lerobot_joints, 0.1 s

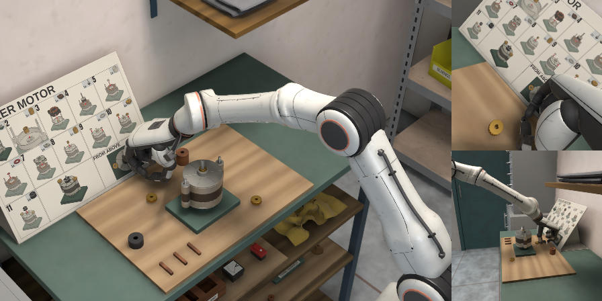R joints 4 36 86 15 26 -38, 802 6 27, 2 0 -100, 99 17 2, 0, tips 24 51 154, 26 83 156, 9 63 92, -14 59 82, -31 59 74. Torso joints 411. Camera -165 944 1325, 46 -59 -67, -78 -63 2
{"j1.pos": 3.6, "j2.pos": 35.7, "j3.pos": 85.6, "j4.pos": 15.0, "j5.pos": 26.4, "j6.pos": -37.5, "grip.pos": 0, "thumb_x.pos": 24.2, "thumb_y.pos": 50.8, "thumb_z.pos": 154.4, "index_x.pos": 25.5, "index_y.pos": 82.7, "index_z.pos": 156.3, "middle_x.pos": 9.1, "middle_y.pos": 62.6, "middle_z.pos": 92.0, "ring_x.pos": -14.4, "ring_y.pos": 59.3, "ring_z.pos": 82.4, "little_x.pos": -30.7, "little_y.pos": 58.5, "little_z.pos": 74.5, "t1.pos": 411.1}

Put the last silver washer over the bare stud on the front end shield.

{"j1.pos": 3.9, "j2.pos": 32.8, "j3.pos": 85.4, "j4.pos": 12.0, "j5.pos": 29.9, "j6.pos": -36.3, "grip.pos": 0, "thumb_x.pos": 24.2, "thumb_y.pos": 52.9, "thumb_z.pos": 153.4, "index_x.pos": 25.7, "index_y.pos": 80.0, "index_z.pos": 155.4, "middle_x.pos": 9.1, "middle_y.pos": 62.5, "middle_z.pos": 94.8, "ring_x.pos": -14.3, "ring_y.pos": 58.9, "ring_z.pos": 84.3, "little_x.pos": -30.3, "little_y.pos": 58.0, "little_z.pos": 75.7, "t1.pos": 411.2}
